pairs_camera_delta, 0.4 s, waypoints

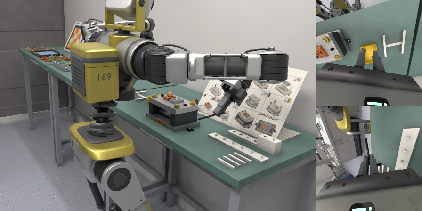R 210 23 1092, -61 78 -13, 46 48 75, 6. L -60 -167 1473, -4 95 31, -16 -31 94, 21. Base. Camera 488, 4 -95 -32

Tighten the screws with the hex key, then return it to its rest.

R: position x=+31 y=+44 z=-40 rotation rx=+18.2 ry=-28.1 rz=+3.9 grip=-5 | L: position x=+0 y=+0 z=+0 | base forward=+0 left=+0 turn_left=+0.0
